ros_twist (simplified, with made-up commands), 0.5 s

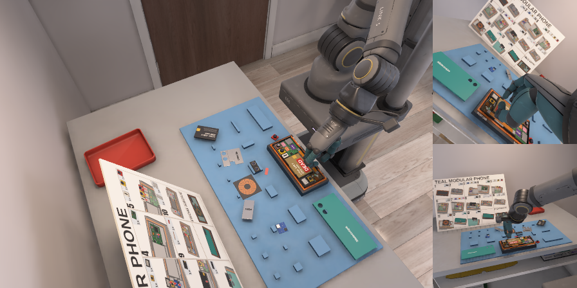R 336 271 895, 1 12 -99, 100 0 1, 2, tips 15 28 90, 15 50 92, 5 36 62. Base. Camera 684 509 1490, -23 -54 -81, -89 45 -4

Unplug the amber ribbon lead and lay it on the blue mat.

twist: {linear: {x: -0.003, y: 0.000, z: -0.019}, angular: {x: 0.00, y: 0.00, z: 0.00}}
gripper: {position: 0.002}
thumb: {thumb_x: 0.000, thumb_y: 0.000, thumb_z: 0.000}
index: {index_x: 0.000, index_y: 0.000, index_z: 0.000}
middle: {middle_x: 0.000, middle_y: 0.000, middle_z: 0.000}
cmd_vel: {linear: {x: 0.000, y: 0.000}, angular: {z: 0.000}}
